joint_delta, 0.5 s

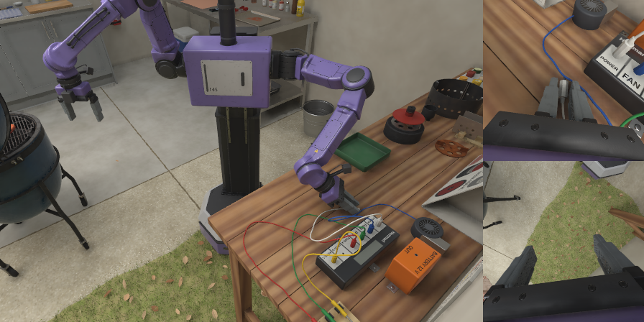R joints 166 -2 -39 108 32 -73 -23, 391 -465 1097, 0 0 -100, 0 100 0, 94. L joints 103 52 46 96 -93 -108 -12, 526 472 869, 13 78 -61, 99 -17 0, 21. Torso joints 743. Base. Camera 1211 201 1644, -75 -11 -65, -12 99 -3

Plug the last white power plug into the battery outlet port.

L503498500505507493506479 B500500500
